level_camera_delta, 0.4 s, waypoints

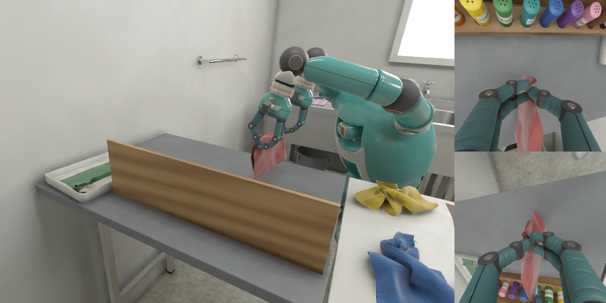R 215 263 864, -25 97 3, 81 22 -54, 0, tips 0 -6 142, 12 8 144, -12 9 144. L 107 263 699, -27 96 0, -80 -22 55, 0, tips 0 5 141, 12 -9 144, -12 -8 144. Base. Camera 425, 2 38 92, 100 -5 0

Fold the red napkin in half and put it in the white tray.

R499500501500500500500t500516491i500485493m500485493 L499501500500500500500t500485492i500514493m500513494 B572448499
